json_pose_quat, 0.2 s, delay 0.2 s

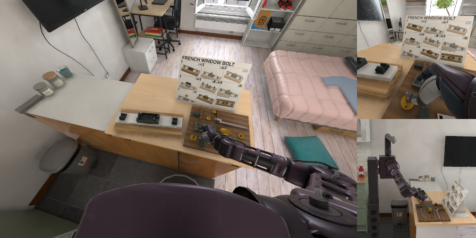R 396 -82 94, 12 60 -79, 98 -20 0, 16, tips 13 19 104, 13 60 105, 5 37 63, -8 34 56, -18 33 51. Base. Head 5 59. Camera 118 2 685, 52 4 -85, 8 -100 0
{"arm": {"position": [0.396, -0.082, 0.094], "rotation": [0.206, -0.734, -0.596, -0.251], "gripper": 0.016, "thumb": [0.013, 0.019, 0.104], "index": [0.013, 0.060, 0.105], "middle": [0.005, 0.037, 0.063], "ring": [-0.008, 0.034, 0.056], "little": [-0.018, 0.033, 0.051]}, "base": [0.000, 0.000, 0.000], "head": [0.080, 1.025]}

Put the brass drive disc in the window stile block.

{"arm": {"position": [0.397, -0.066, 0.075], "gripper": 0.017, "thumb": [0.012, 0.019, 0.104], "middle": [0.005, 0.037, 0.062], "ring": [-0.008, 0.033, 0.056], "little": [-0.018, 0.032, 0.050]}}
